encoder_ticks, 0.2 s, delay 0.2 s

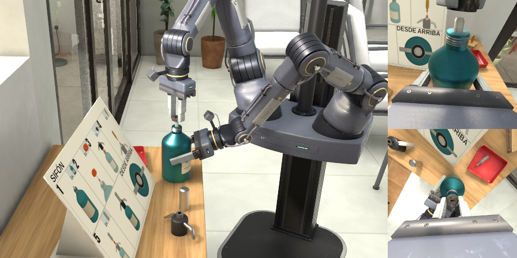R joints -18 19 -25 101 -14 60 20, 440 -270 212, 0 0 -100, -31 -95 0, 29. L joints -33 73 10 99 -12 -42 -23, 443 -274 83, 47 -80 -37, -86 -50 0, 89. Torso joints 480. Base. Camera 1546 359 773, -80 -41 -43, -47 88 3
1840,2270,1766,3198,1894,2730,2270,29,1677,2882,2158,3179,1914,1572,1791,89,480,0,0,2048

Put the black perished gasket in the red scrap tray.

1921,2250,1756,3151,1893,2762,2111,19,1677,2886,2157,3178,1913,1573,1790,78,480,0,0,2048
